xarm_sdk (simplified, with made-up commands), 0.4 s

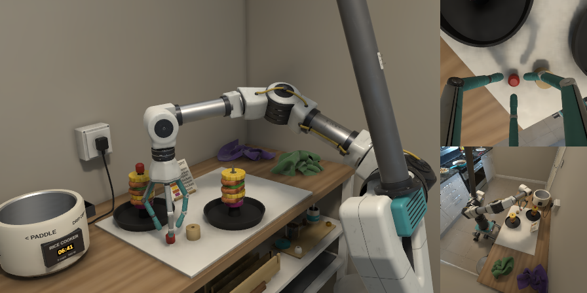R 620 138 874, 0 0 -100, -92 -39 0, 45, tips 0 -29 199, 25 14 199, -25 15 199. Base. Camera -104 776 1411, 61 -73 -31, -77 -63 -4
arm.set_servo_cartesian([620.2, 137.8, 874.1, -179.9, 0.1, -67.0])
arm.set_gripper_position(219)
arm.move_thumb(0.0, -29.2, 199.4)
arm.move_index(25.0, 14.1, 199.1)
arm.move_middle(-24.9, 14.6, 199.2)
base.move(0.0, 0.0, 0.0)

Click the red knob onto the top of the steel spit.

arm.set_servo_cartesian([618.7, 138.3, 852.9, -179.9, 0.1, -67.0])
arm.set_gripper_position(171)
arm.move_thumb(0.0, -23.1, 199.4)
arm.move_index(21.0, 12.1, 199.1)
arm.move_middle(-20.9, 12.6, 199.2)
